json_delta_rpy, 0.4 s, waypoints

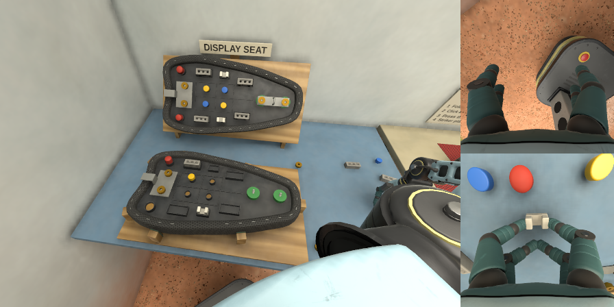R 110 -669 805, 0 0 -100, -67 74 0, 27, tips 18 -22 129, 19 21 131, -19 5 125, -19 -5 125. L 63 318 485, 0 0 -100, 48 -88 0, 112, tips 19 66 131, 19 -66 131, -19 -66 131, -19 66 131. Base. Head -29 50. Camera 117 -39 1454, 56 -31 -77, -48 -88 0

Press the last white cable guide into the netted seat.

{"right": {"position": {"x": 0.4, "y": -0.1, "z": 4.1}, "grip": 0.10, "thumb": {"thumb_x": 0.0, "thumb_y": 21.9, "thumb_z": -8.9}, "index": {"index_x": 0.0, "index_y": -36.0, "index_z": -20.0}, "middle": {"middle_x": 0.0, "middle_y": -16.9, "middle_z": -10.9}, "ring": {"ring_x": 0.0, "ring_y": 16.9, "ring_z": -10.9}}, "left": {"position": {"x": 0.0, "y": 0.1, "z": 0.0}}, "base": {"forward": 0.0, "left": 0.1, "turn_left": 0.0}}
